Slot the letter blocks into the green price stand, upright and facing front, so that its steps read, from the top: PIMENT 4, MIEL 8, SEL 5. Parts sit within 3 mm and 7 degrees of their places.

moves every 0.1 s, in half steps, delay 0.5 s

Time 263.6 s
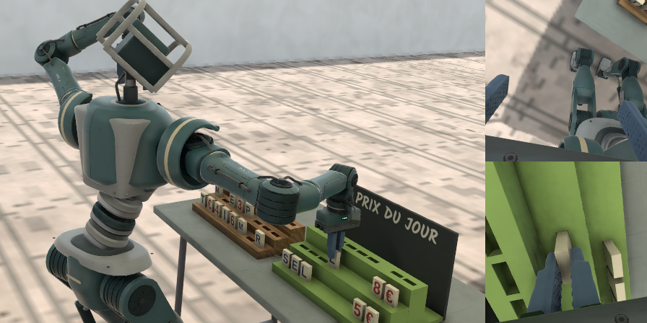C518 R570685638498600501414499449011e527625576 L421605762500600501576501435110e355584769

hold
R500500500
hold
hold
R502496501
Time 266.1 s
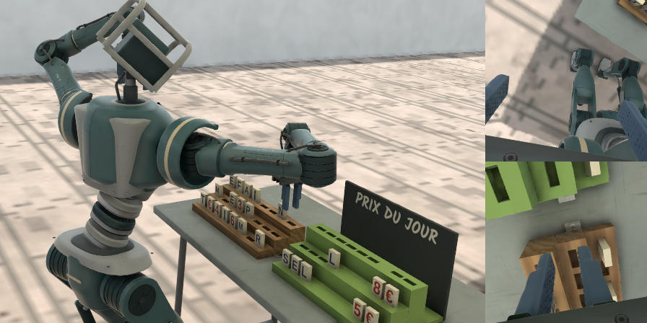C518 R540670686499600499414499448025e554612615 L421605762500600501576501435110e355584770

R442504593e482488614
R442504595
R442504595501498498500
R444506594
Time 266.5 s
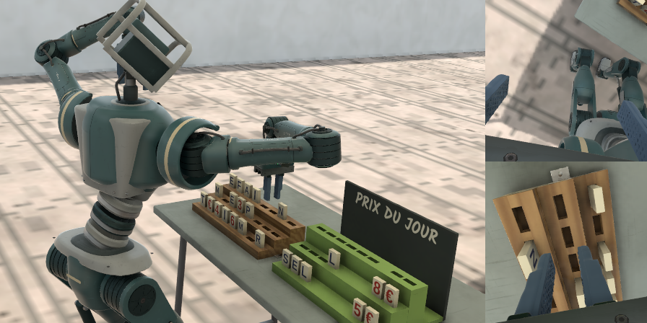C518 R528671706499600499414499449025e557609640 L421605762500600501576501435110e355584770

R446510590
R453528580
R462548564
R477564541
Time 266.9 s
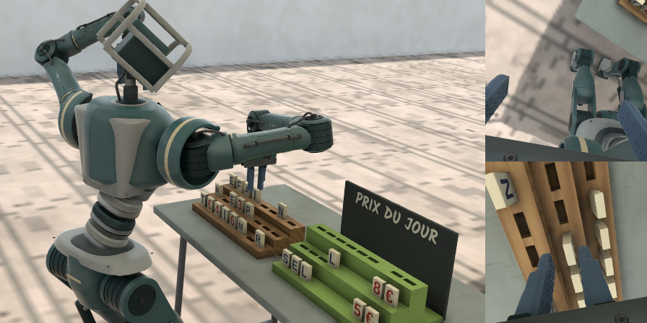C518 R516672726500600499414499449025e552608664 L421605762500600501576501435110e355584770

R490568520
R498556506
R500538500
R501518498
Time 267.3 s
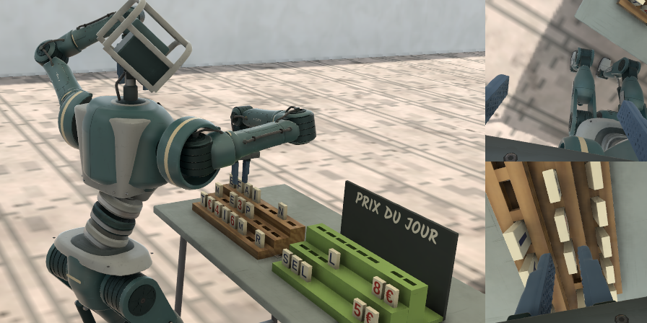C518 R505676744500600499415500448025e543612682 L420605762500600501576501435110e355584770

R500506500
hold
hold
R502500501500500500475
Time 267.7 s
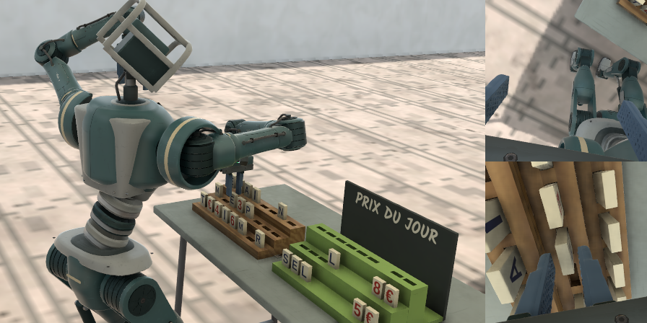C518 R503688748500600499415500448025e541618685 L421605762500600501576501435110e355584770

hold
hold
R500498500
R500496500
R500488500
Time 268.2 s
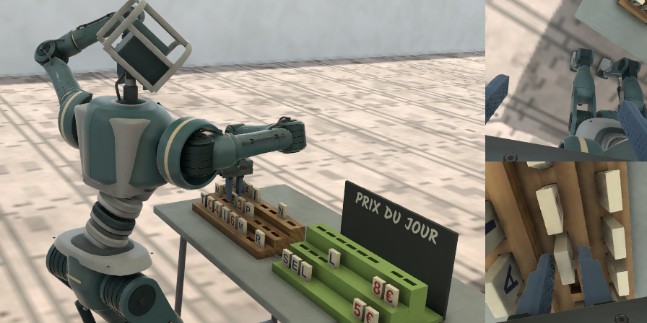C518 R503690748500600499415500448022e541618685 L421605762500600501576501435110e355584770

R500470500
R500450500
R502428501
R504414495e500448492
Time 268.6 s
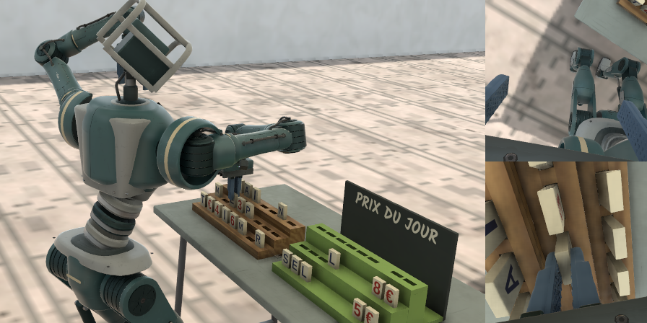C518 R503689748500600499415500448011e541618685 L421605762500600501576501435110e355584770

R513422479
R525444458
R541472433
R553490416
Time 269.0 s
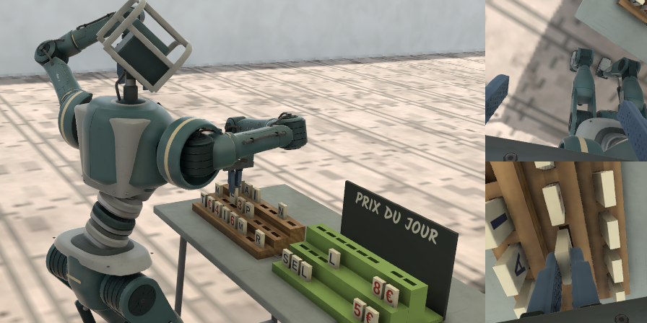C518 R503680748500600499415500448011e541613684 L421605762500600501576501435110e355584770

R556502406
R556504404
R558504405499502502500
R558504405
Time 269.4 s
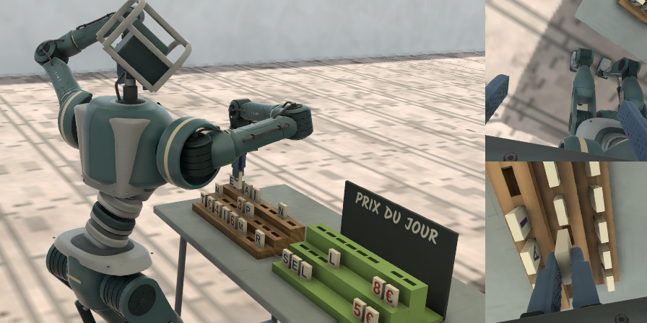C518 R508667740500600500415500448011e546606675 L420605762500600500576500435110e355584770

R558504405
R556504404e505508387
R556504404e496512388
R559504403e487514385
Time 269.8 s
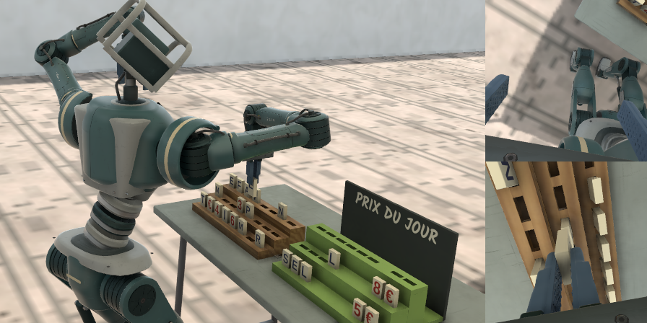C518 R520668720500600500414500448011e555607653 L421605762500600500576500435110e355584770

R559504403
R558504405
R558504405
R559504403
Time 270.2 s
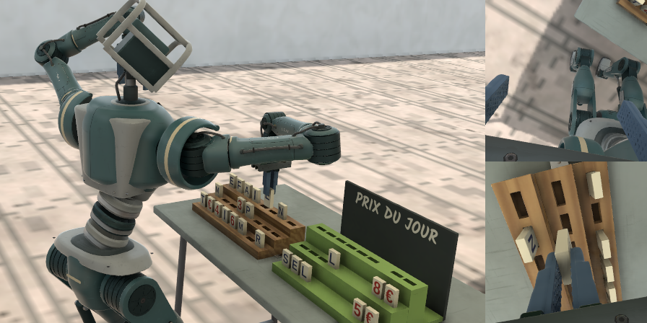C518 R532669700499600500414499449011e556610629 L421605762500600500576500434110e354584770

R557506402
R559508403
R558512405498500499500
R555518408
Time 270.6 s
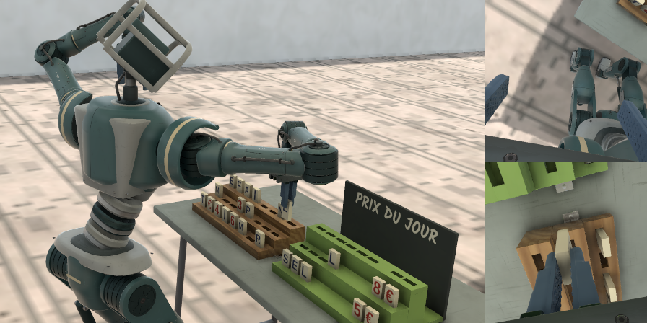C518 R544669680498600500414499448011e550615605 L421605762500600500576501435110e355584770

R545528422
R535534440
R521534465498500499500e480514483
R511528485e494508494
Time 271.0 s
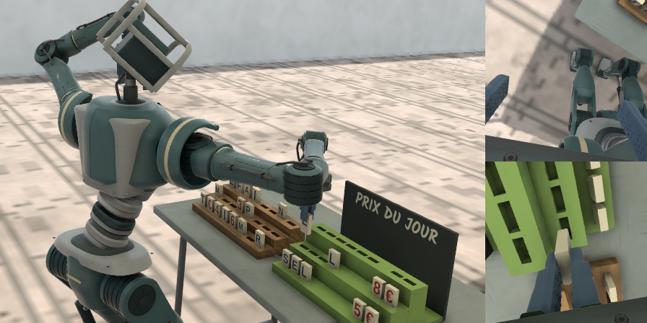C518 R556671660498600500414498448011e539620587 L421605762500600500576500435110e355584770

R503516497
hold
hold
hold
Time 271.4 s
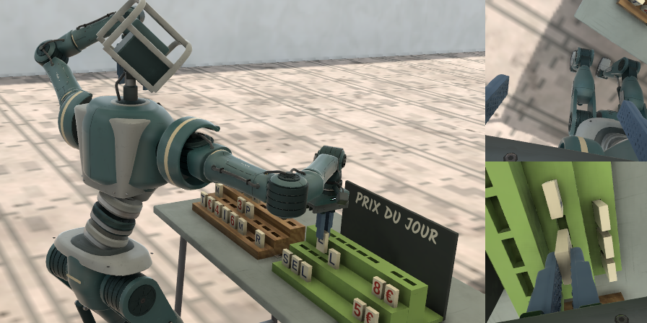C518 R564678647498600500414498449011e532623579 L421605762500600501576501435110e355584770

hold
R500500500
R500502500
R502506501
R502510501
